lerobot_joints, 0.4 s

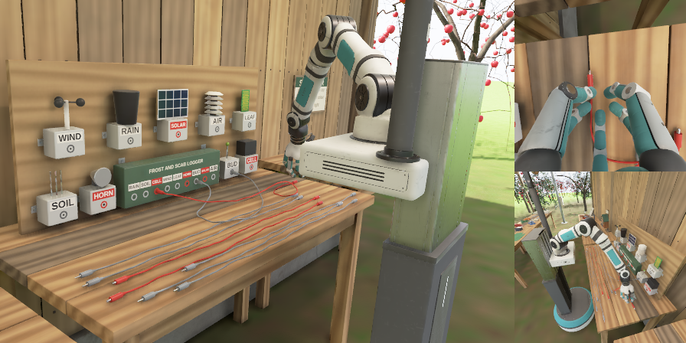R joints 37 56 88 147 -20 50, 562 -443 64, 14 -35 -93, -51 78 -37, 30, tips 0 -23 147, 22 -7 146, 14 19 146, -13 18 147, -22 -7 147. Torso joints 766. Base. Camera -370 1099 514, 58 -78 -25, -79 -60 6
{"j1.pos": 37.5, "j2.pos": 55.5, "j3.pos": 88.0, "j4.pos": 147.1, "j5.pos": -20.1, "j6.pos": 49.6, "grip.pos": 19, "thumb_x.pos": 0.0, "thumb_y.pos": -23.3, "thumb_z.pos": 146.5, "index_x.pos": 21.9, "index_y.pos": -7.3, "index_z.pos": 146.2, "middle_x.pos": 13.7, "middle_y.pos": 18.6, "middle_z.pos": 146.4, "ring_x.pos": -13.5, "ring_y.pos": 18.4, "ring_z.pos": 146.7, "little_x.pos": -22.3, "little_y.pos": -7.3, "little_z.pos": 147.0, "t1.pos": 765.7, "forward.pos": 0.0, "left.pos": 0.0, "turn_left.pos": 0.0}

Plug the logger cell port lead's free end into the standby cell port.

{"j1.pos": 36.4, "j2.pos": 62.2, "j3.pos": 75.2, "j4.pos": 156.1, "j5.pos": -33.1, "j6.pos": 56.1, "grip.pos": 19, "thumb_x.pos": 0.0, "thumb_y.pos": -23.4, "thumb_z.pos": 146.5, "index_x.pos": 22.0, "index_y.pos": -7.4, "index_z.pos": 146.2, "middle_x.pos": 13.7, "middle_y.pos": 18.8, "middle_z.pos": 146.4, "ring_x.pos": -13.6, "ring_y.pos": 18.5, "ring_z.pos": 146.6, "little_x.pos": -22.4, "little_y.pos": -7.1, "little_z.pos": 146.1, "t1.pos": 765.7, "forward.pos": 0.0, "left.pos": 0.0, "turn_left.pos": 0.0}
